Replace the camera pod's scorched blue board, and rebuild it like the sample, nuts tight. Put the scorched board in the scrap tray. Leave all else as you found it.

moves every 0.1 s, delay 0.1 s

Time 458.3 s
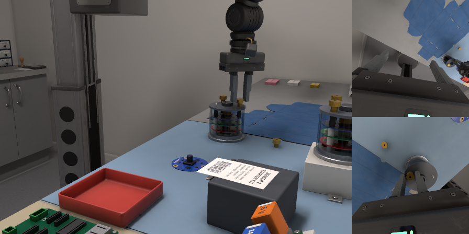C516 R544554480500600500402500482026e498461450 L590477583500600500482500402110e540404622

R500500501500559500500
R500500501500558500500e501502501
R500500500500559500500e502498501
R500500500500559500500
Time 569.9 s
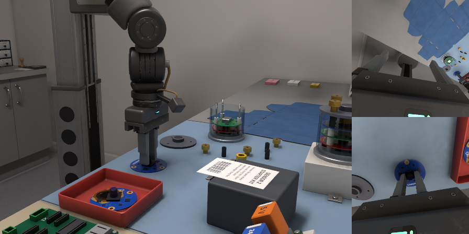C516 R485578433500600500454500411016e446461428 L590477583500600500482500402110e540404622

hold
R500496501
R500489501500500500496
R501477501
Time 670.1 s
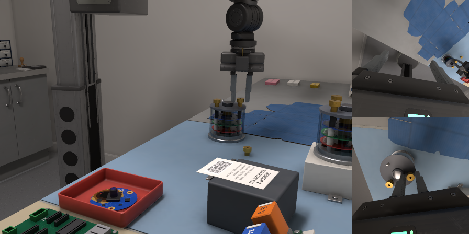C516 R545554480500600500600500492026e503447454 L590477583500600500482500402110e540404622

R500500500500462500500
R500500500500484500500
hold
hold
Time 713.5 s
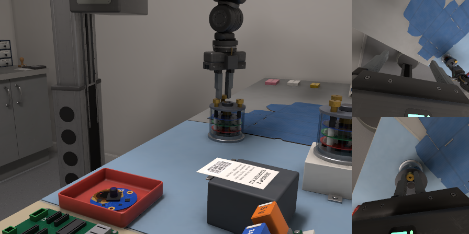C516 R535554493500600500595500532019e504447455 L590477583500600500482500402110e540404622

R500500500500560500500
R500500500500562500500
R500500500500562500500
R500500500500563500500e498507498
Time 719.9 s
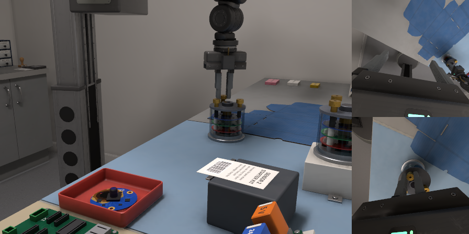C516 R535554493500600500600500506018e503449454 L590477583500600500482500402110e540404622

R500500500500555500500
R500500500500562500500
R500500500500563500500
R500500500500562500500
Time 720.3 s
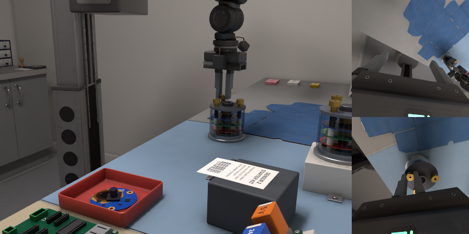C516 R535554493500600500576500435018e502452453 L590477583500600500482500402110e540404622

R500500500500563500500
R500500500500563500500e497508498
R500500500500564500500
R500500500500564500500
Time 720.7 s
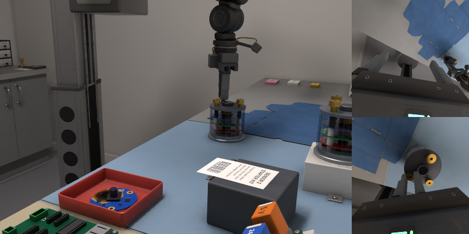C516 R535554493500600500498500400018e500456452 L590477583500600500482500402110e540404622

R500500500500563500500e498506499
R500500500500562500500
R500500500500563500500
R500500500500564500500
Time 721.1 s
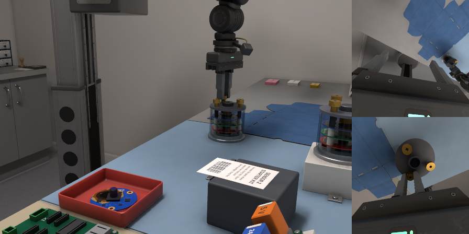C516 R535554493500600500421500438018e499459451 L590477583500600500482500402110e540404622

R499500500500563500500e498504499
R499500500500562500500e502495501
R499500500500563501500
R500500500500563501500
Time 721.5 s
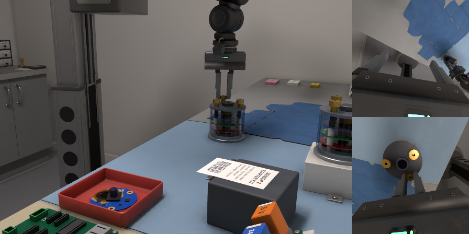C516 R535554493500600500403500522018e499460451 L590477583500600500482500402110e540404622

R500500500500563500500e499504500
R500500500500563500500e502495501
R500500500500563500500
R499500500500564500500
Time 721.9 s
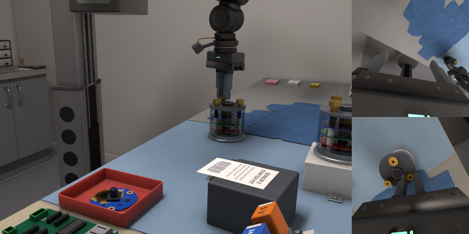C516 R535554493500600500456500590018e499461451 L590477583500600500482500402110e540404622

R499500500500559500500e498505499
R499500500500538500500
hold
hold
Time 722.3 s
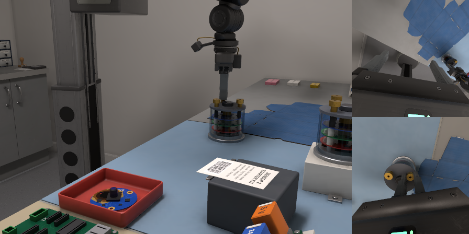C516 R535554493500600500522500598018e498462451 L590477583500600500482500402110e540404622

hold
R500499500500494500510
R500497500500486500508
R500497500500468500500
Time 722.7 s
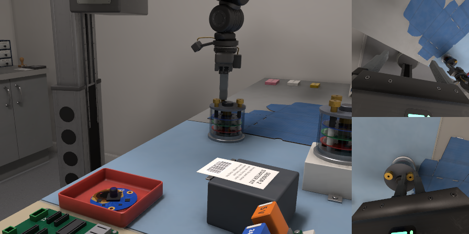C516 R535554493500600500517500599022e498462451 L590477583500600500482500402110e540404622

R499499500500452500500
R499500501500443500500
R500499501500441500500e504490502
R501499500500440500500
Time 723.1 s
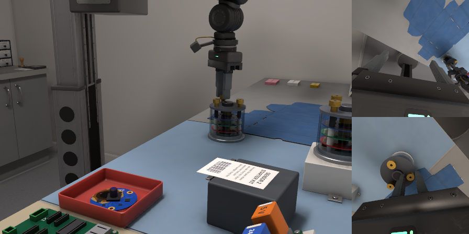C516 R535554493500600500452500588026e498461451 L590477583500600500482500402110e540404622

R500500500500441500500
R500500500500442500500
R499500500500441500500
R500500500500440500500e503492502
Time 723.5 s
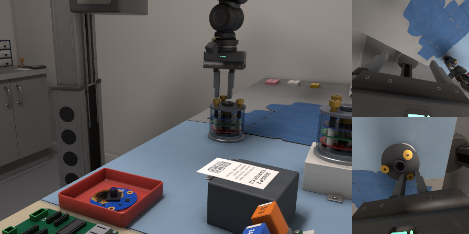C516 R535554493500600500403500524026e500457451 L590477583500600500482500402110e540404622

R500500501500440500500
R501499501500440500500
R500500501500440500500e503492502
R500500500500441500500
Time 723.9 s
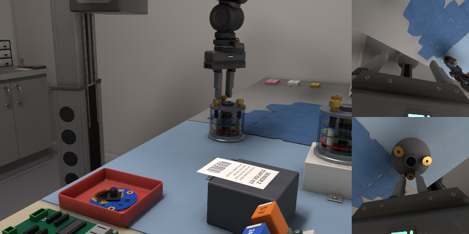C516 R535554493500600500418500443026e501455452 L590477583500600500482500402110e540404623

R500499500501440500500
R499499500501440500500e503492502
R500500499500440499500
R500500500500441499500
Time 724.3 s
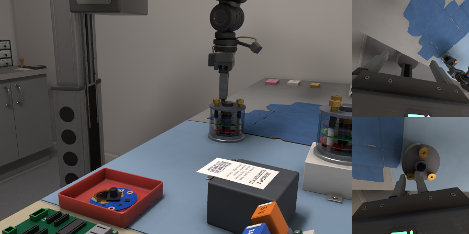C516 R535554493500600500487500401026e502451453 L590477583500600500482500402110e540404622

R500499500500441500500e505490503
R499500500500441500500e503494503
R500501500500441500500e501500500
R500502500500441500500
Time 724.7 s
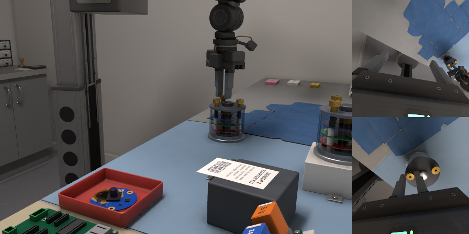C516 R535554493500600500565500424026e504448454 L590477583500600500482500402110e540404622

R500501500500444500500
R500500500500463500500e500500500 Le501500500
hold
hold
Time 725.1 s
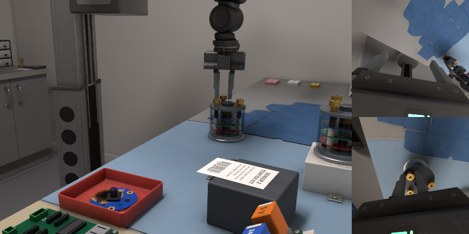C516 R535554493500600500597500478026e504448455 L590477582500600500482500402110e540405622

hold
R500499500500500500483
hold
hold
hold
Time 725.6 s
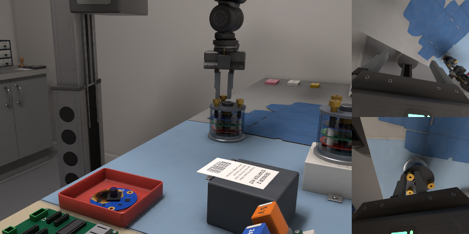C516 R535554493500600500597500478019e504449454 L590477583500600500482500402110e540405622

hold
hold
R500500500500502500500
R500500500500512500500
R500500500500524500500
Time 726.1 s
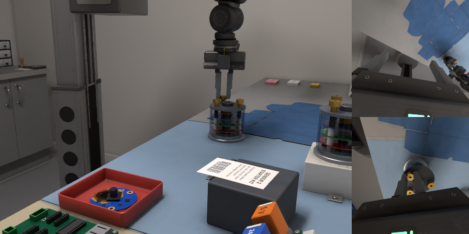C516 R535554493500600500597500475018e504449454 L590477583500600500482500402110e540405622

R500500500500539500500
R500501500500549500500
R500502500500554500500
R500503500500556500500e497509498
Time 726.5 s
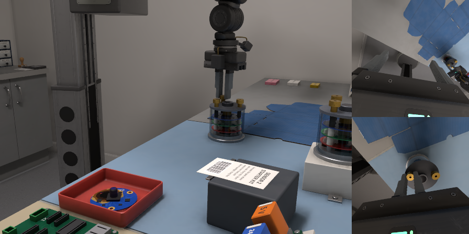C516 R535554493500600500568500427018e502451453 L590477583500600500482500402110e540405622

R500505500500556500500
R500506500500555500500
R500508500500556500500e498512499
R500509500500556500500e499511500
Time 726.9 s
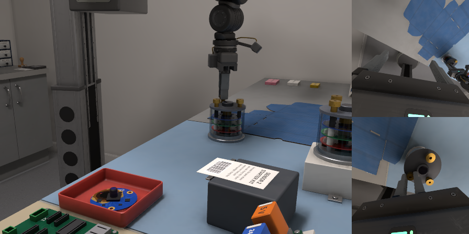C516 R535554493500600500496500400018e501454452 L589477583500600500482500402110e541404623

R500509500500556500500e498511499
R500509500500555500500e498513500
R500509500500556500500e497513499
R500509500501555500500e497511499
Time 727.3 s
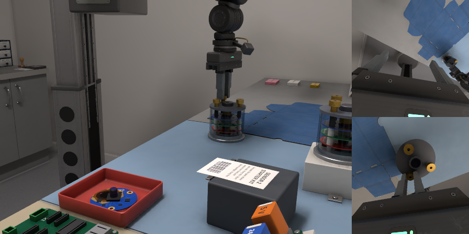C516 R535554493500600500426500432018e500457452 L589476583500600500482500402110e540404622

R500509500501555500500
R500509500501555501500
R500509500501556501500
R500509500500555501500
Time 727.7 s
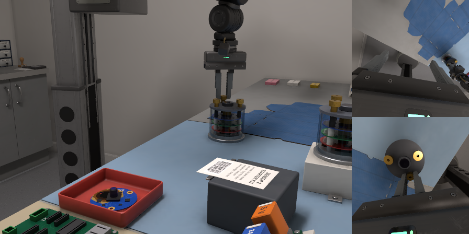C516 R535554493500600500400500505018e499460451 L589476583500600500482500402110e540404622

R500509500500551500500e498509500
R500509500500547500500e501502501
R500509500501539500500e502497501
R500509500501531501500
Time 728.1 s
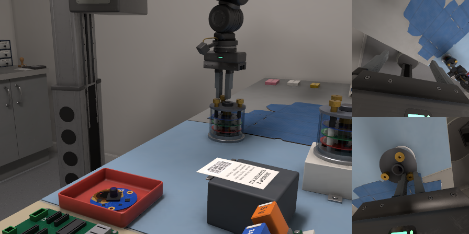C516 R535554493500600500426501568018e498462451 L589476583500600500482500402110e540404622

R500509500500519501500
hold
hold
hold
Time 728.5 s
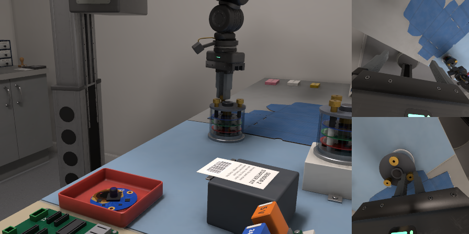C516 R535554493500600500444500583018e499461451 L589476583500600500482500402110e540404622

R500509500500510500500
R500509500500520500500
R500509500501525500500
R500509500501524500500
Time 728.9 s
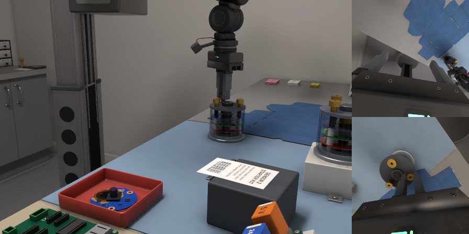C516 R535554493500600500459501591018e499462451 L589476583500600500482500402110e540404622

R500509500501516500500
R500509500500507501500
hold
hold
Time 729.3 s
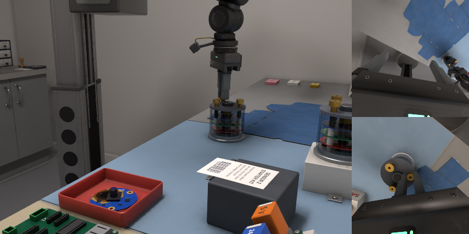C516 R535554493500600500477500597018e498463451 L589476583500600500482500402110e540404622

R500504500501500500539e501496500
R500501500e501494500
R500500500e501494500
R500498500500500500500e500498500
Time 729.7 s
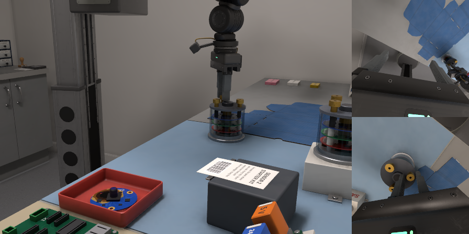C516 R535555493500600500477500597036e498461451 L590477583500600500482500402110e540405622

R499493501e501494500
R499486501e501487499
R499474500e501477498
R498465499e500467497
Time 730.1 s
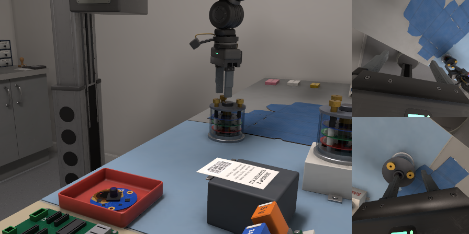C516 R535551493500600500477500597057e499458451 L590476583500600500482500402110e540404622

R495459498e498458497 Le500499501
R491462498e495462497
R488473497
R488486497
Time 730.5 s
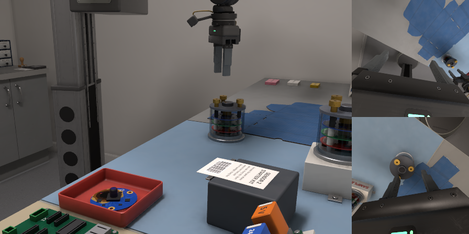C516 R532535492500600500477500597057e497444449 L590477583500600500482500402110e540404623

R493496498
R498500499
hold
hold
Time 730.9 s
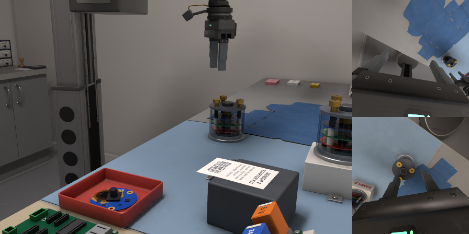C516 R530533491500600500477500597057e495441447 L590477582500600500482500402110e540404623

hold
hold
hold
hold
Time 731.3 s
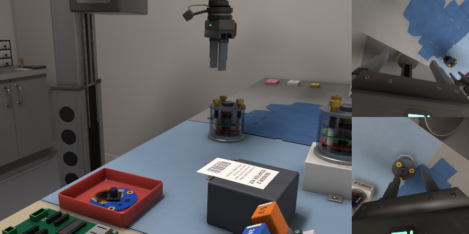C516 R530533491500600500477500597057e495441447 L590477583500600500482500402110e540404623

hold
hold
hold
hold
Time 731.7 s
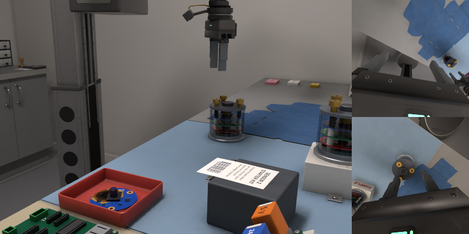C516 R530533491500600500477500597057e495441447 L590477583500600500482500402110e540404623

hold
hold
hold
hold
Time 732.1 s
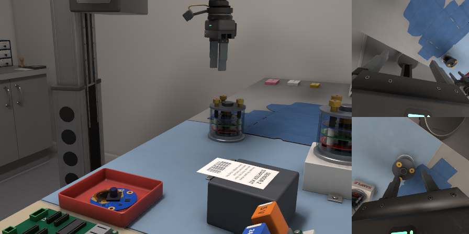C516 R530533491500600500477500597057e495441447 L590477583500600500482500402110e540404623

done
